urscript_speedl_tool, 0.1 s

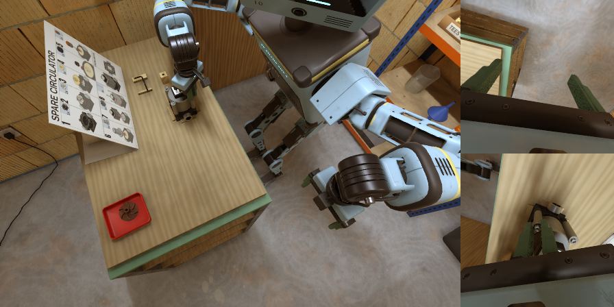R -120 694 546, 0 100 1, -49 1 -87, 13. L 247 606 136, 0 100 0, 46 0 -89, 110. Base. Camera 838, 2 91 41, 100 -3 0

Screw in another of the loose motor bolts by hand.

speedl(in_tool([-0.007, -0.008, 0.006, 0.04, 0.01, -2.31]), a=5) # right
rq_move(224) # right
speedl(in_tool([0.000, 0.000, 0.000, 0.00, 0.00, 0.00]), a=5) # left
rq_move(0) # left
set_base([0.000, 0.000, 0.00])
